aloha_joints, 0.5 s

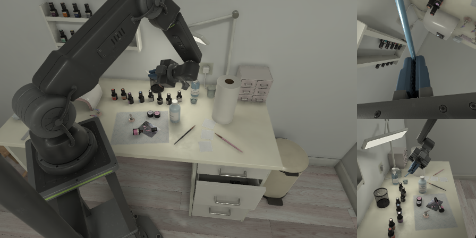R joints -20 59 86 70 75 -6, 357 292 203, -43 81 -40, -53 -58 -61, 4. Camera 74 -412 704, 35 62 -71, 87 -49 0
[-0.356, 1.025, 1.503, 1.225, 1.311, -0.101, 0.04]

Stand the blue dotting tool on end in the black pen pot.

[-0.494, 1.102, 1.401, 1.574, 1.282, 0.131, 0.00]
